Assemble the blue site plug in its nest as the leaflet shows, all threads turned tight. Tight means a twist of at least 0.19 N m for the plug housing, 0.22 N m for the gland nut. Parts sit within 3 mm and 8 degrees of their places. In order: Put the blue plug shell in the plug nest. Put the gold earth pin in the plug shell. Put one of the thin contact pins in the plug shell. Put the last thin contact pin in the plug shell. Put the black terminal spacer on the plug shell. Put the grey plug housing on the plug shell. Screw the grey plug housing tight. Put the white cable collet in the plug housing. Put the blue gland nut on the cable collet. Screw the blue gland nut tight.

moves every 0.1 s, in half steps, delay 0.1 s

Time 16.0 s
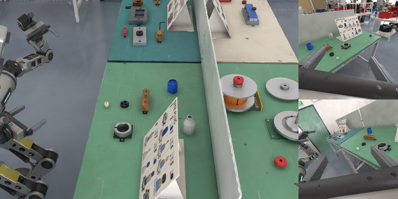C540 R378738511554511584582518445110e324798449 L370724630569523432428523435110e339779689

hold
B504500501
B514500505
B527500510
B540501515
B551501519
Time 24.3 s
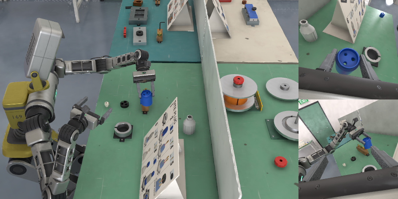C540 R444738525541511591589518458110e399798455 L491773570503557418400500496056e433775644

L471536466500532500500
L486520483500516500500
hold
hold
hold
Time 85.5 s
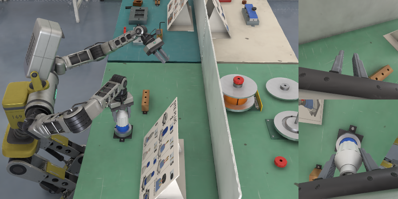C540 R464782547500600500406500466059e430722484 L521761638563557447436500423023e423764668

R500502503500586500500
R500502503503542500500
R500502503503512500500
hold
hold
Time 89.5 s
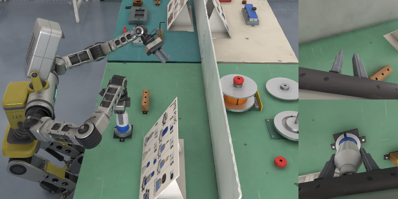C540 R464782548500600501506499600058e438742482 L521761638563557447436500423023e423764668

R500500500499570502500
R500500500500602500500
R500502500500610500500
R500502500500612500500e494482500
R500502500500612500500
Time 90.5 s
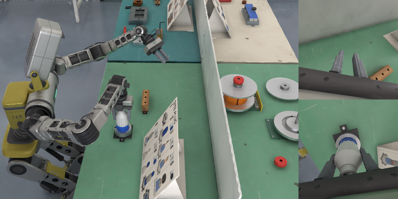C540 R464782548500600500596500471058e435734482 L521761638563557447436500423023e423764668

R500502500502610501500
R499502502502610501500e493480502
R499502502500612500500
R500502503500612500500
R502502501502612501500
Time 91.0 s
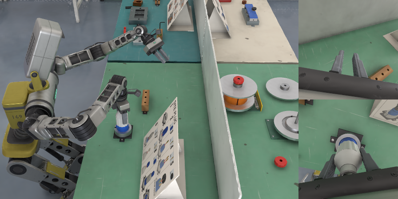C540 R464782548500600499524499403058e434730483 L521761638563557447436500423023e423764668

R500502500503612500500e490480502
R499502502501612498500
R500502503500612500500
R502502501502612501500
R502502501501612498500e488478505
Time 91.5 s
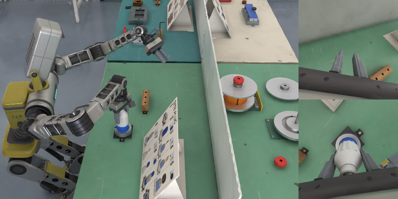C540 R464782548500600499428499431058e431725484 L521761638563557447436500423023e423764668

R502502501501612498500
R502502501500588500500
R502502501500544500500
R500500500500514500505 L500500500
hold
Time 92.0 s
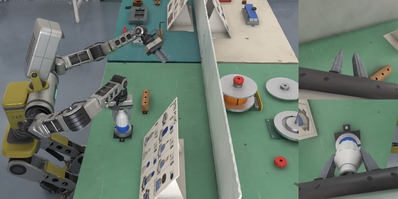C540 R464782548500600500400500492059e430721485 L521761638563557447436500423023e423764668

hold
hold
hold
R500500500500504500516
hold
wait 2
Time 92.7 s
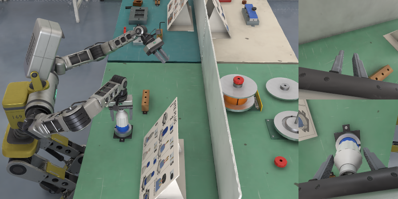C540 R464782548500600500400500494075e429721485 L521761638563557447436500423023e423764668

R502486501500486500500
R502462501500460500500
R500442500500438500500
R498430499500424500500
R497432503500422500500
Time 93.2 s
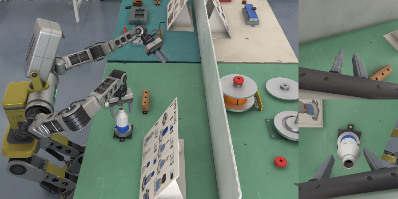C540 R464771548500600500411500454075e429720485 L521761638563557447436500423023e423764668

R495440509500426500500
R485458527500424500500e503488521
R470480551500418500500
R456500571498412499500
R453516578500406497500
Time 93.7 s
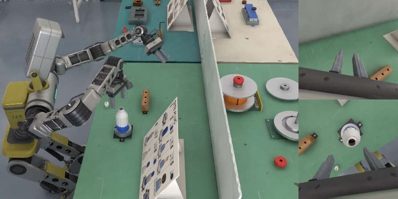C540 R458762558500600500467500406075e431719492 L521761638563557447436500423023e423764668

R457528576501406490474
R465536570501412480500
R471538562506420471500
R478538554511430468500
R482538550519436469500e505514488
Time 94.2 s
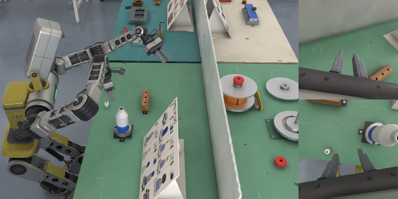C540 R449771576518598509544500410049e436722499 L521761638563557447436500423023e423764668

R483538548523438470500e506522477
R481540544526440472500
R481542541529442475500
R482542540531442479500
R482542537531442482500
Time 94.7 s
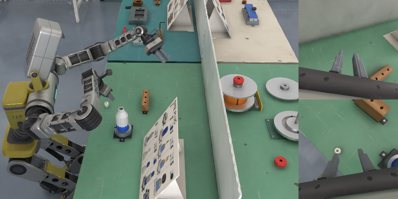C540 R444782588527585545586500448049e439732492 L521761638563557447436500423023e423764668

R483544533533444486500
R481544529535446490500
R484538523531454494500e500570466
R486528517524464496500
R491518511514476499500
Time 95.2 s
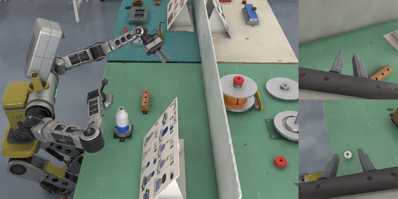C540 R439792595506566575600500492049e440751482 L521761638563557447436500423023e423764668

R496508505506490500500
hold
hold
hold
R502512507
R503522515
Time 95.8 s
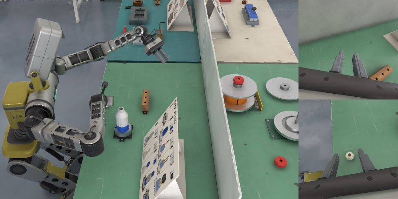C540 R439793596503564577600500496049e441754482 L521761638563557447436500423023e423764668

R500526518
R500522516
R501514508
hold
hold
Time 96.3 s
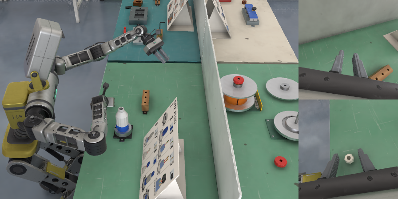C540 R439799600503564577600500496049e442756486 L521761638563557447436500423023e423764668

R500500500500500500461
hold
hold
hold
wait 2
R502474494500504500500
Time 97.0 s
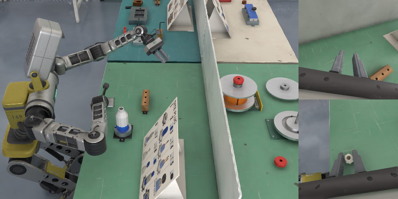C540 R439799600503564577600500496023e442757486 L521761638563557447436500423023e423764668

R506446490500510500500e492464488
R516426474500520500500e484454476
R525418461500530500500e476452464
R531416448500536500500e468452457
R535418440500536500500e462456455
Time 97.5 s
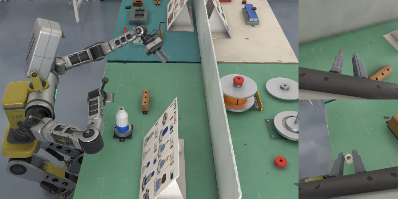C540 R443782593517564575598500478023e437745478 L521761638563557447436500423023e423764668

R537422434500536500500e458460454
R538428430500538500500
R542434425500538500500
R544440419500536500500
R546448414499536502500
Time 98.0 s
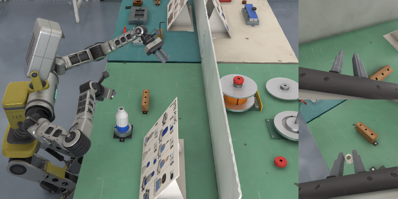C540 R454762574541564565584500446023e425738466 L521761638563557447436500423023e423764668

R546458411499538502500
R544474414498536499500e459498465
R540490421498532499500
R528508445500522500500
R514524470500510500500
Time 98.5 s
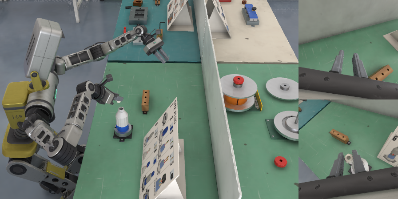C540 R465755551559564549563500423023e416739457 L521761638563557447436500423023e423764668

R506520490500504500500
hold
hold
hold
R498504499498500499500
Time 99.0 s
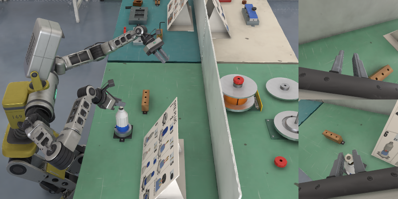C540 R466758549560564547561500421023e415741456 L521761638563557447436500423023e423764668

R497508500
R497512500
R500514500
R500514500
R500514500
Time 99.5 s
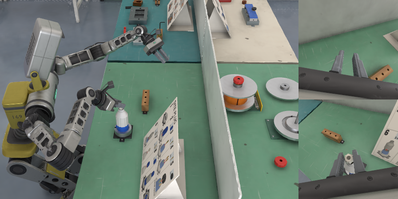C540 R466760549561564547561500421023e415742456 L521761638563557447436500423023e423764668

R500512500
R500510500
hold
hold
hold
R500502500500500500516
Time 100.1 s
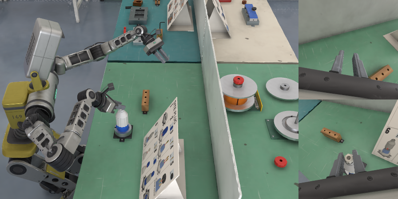C540 R466763549561564547561500421023e415743455 L521761638563557447436500423023e423764668

hold
hold
hold
R495488493
R484470482500502500500
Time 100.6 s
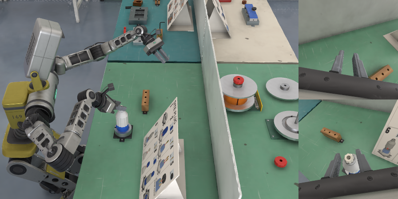C540 R466762549561564547561500421039e414743455 L521761638563557447436500423023e423764668

R481462458500510500500
R483470431500520500500
R486486410499528502500
R487496398500534500500
R489502392500536500500
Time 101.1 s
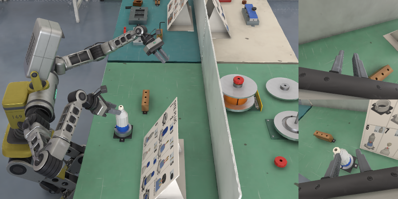C540 R461756529569564534544500410039e402747447 L521761638563557447436500423023e423764668

R493504390500536500500
R496510390499536502525
R497512388499536502500
R497516388500536500500
R496520390500536500500
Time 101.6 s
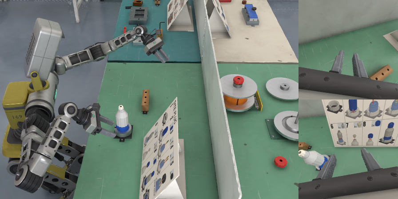C540 R460758499576564510512500401064e383758441 L521761638563557447436500423023e423764668

R492526391500536500500e441546495 Le498500499
R488532393499536502500e445546501
R485536396500536500500
R483540399500536500500
R479548401499536502500
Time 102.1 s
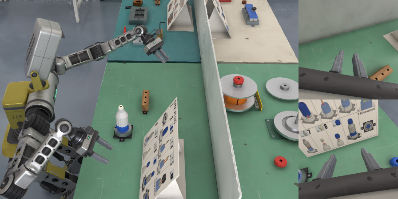C540 R456767471575564484479501402064e366770441 L521761638563557447436500423023e423764669

R475552406499536502500e437536513
R472556412498536499500e441532518
R471556416498536499500e445524519
R473558417500536500500e452516517
R477558415500536500500e464512514
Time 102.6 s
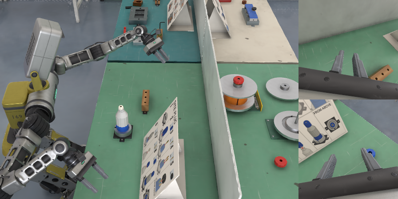C540 R449782446566564460448500415064e351777446 L521761638563557447436500423023e423764669

R482554425500532500500e475506511
R488540443500524500500e485502506
R491526464499514502500e495502503
R496510486499506502500
R500502497500502500500
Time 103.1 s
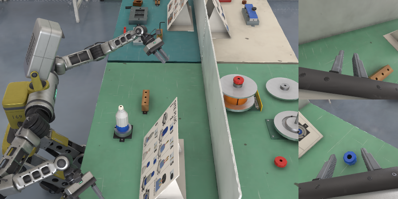C540 R446792433557564448433500426064e347778448 L521761638563557447436500423023e423764669

hold
hold
R506518500
R509538495
R512544492
R509538492
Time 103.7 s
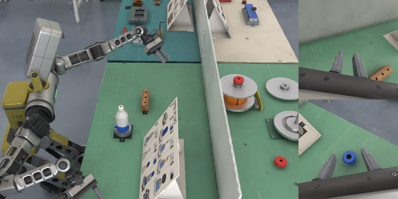C540 R447796433557564448433500426064e347778448 L521761638563557447436500423023e423764669

R505522497
hold
hold
R500500500500500500460
hold
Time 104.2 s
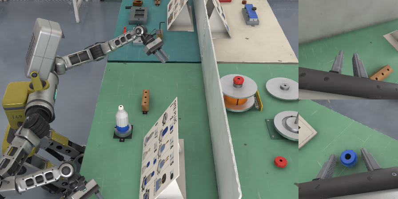C540 R448801432557564448433500426064e347778448 L521761638563557447436500423023e423764669

hold
hold
hold
hold
R504474508500496500500
R506450521500488500500e507502498
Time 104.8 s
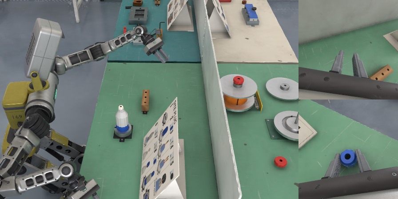C540 R449799432557564449434500425037e347777447 L521761638563557447436500423023e423764669

R510434547500472500500e504502498
R516430571501456498500e504502498
R519430586500448500500e512500495
R518430594500446500500e523496491
R519434599500446500500e537490487
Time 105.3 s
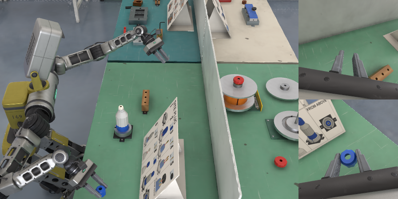C540 R452781451572564474467500406037e351777446 L521761638563557447436500423023e423764669

R519438602500444500500e544486485
R519444605500444500500e548480483
R518448606501446498500e557476485
R517450608501446498500
R517454608502446501500
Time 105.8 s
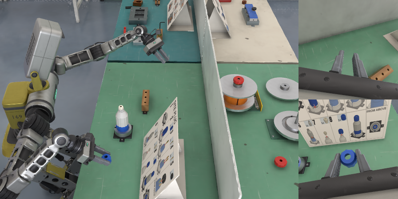C540 R457765480576564513517500402037e365771442 L521761638563557447436500423023e423764669

R517458611502446501500
R516462612500446500500
R513466612501446498500
R511468614501446498500
R511474614500446500500
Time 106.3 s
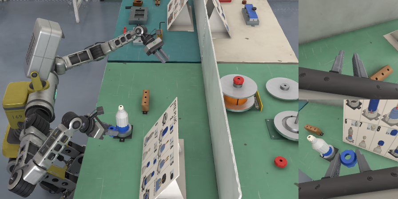C540 R461755510559564548563500423037e384758441 L521761638563557447436500423023e423764669

R511480614500446500500
R510486613501446498500e578448529
R510492613501446498500e580452536
R509500607501448498500
R507510597502454501500
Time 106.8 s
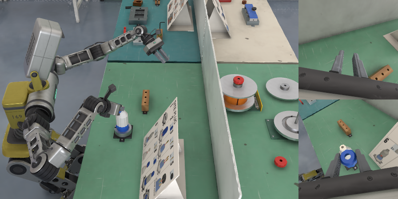C540 R464752541528565571593500463037e407746450 L521761638563557447436500423023e423764669

R504520566502468501500
R503528534500482500500
R501520511
hold
hold
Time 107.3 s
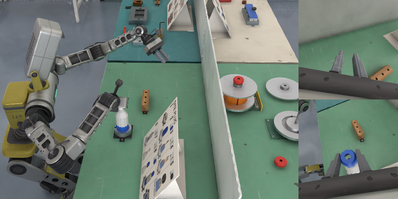C540 R464757551516564575598500479037e415745455 L521761638563557447436500423023e423764669

hold
hold
R500506500
R501510498
R501514498
R500514500501500498500
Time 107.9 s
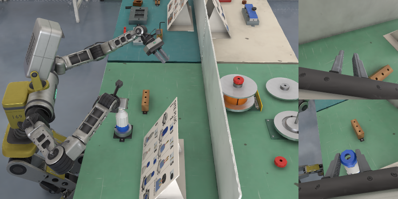C540 R465759550516564575598500479037e415746454 L521761638563557447436500423023e423764669

R500522500
R500528500
R500522500
R500512500
hold
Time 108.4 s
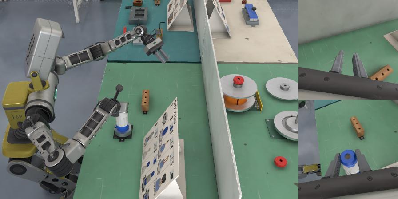C540 R465764550517564575598500479037e414748453 L521761638563557447436500423023e423764669

hold
R501504498500520500500
R504504498500540500500
R504504498500548500500e480480493
R504506498499546502500
R504504498499546502500
